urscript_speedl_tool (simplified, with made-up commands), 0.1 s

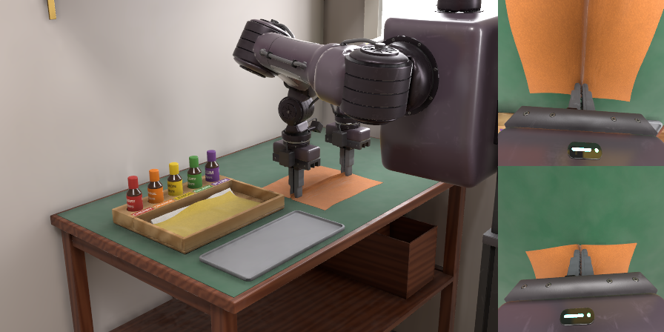R 242 585 1635, -1 100 -1, 72 0 -70, 2. L 100 585 1492, 0 100 0, 72 0 -70, 2. Base. Camera 598, -1 33 95, 100 3 0

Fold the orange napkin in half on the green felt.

right: speedl(in_tool([0.001, -0.003, -0.038, 0.00, 0.00, 0.00]), a=5)
right: rq_move(252)
left: speedl(in_tool([0.001, -0.005, -0.043, 0.00, 0.00, 0.00]), a=5)
left: rq_move(254)
set_base([0.000, 0.000, 0.00])
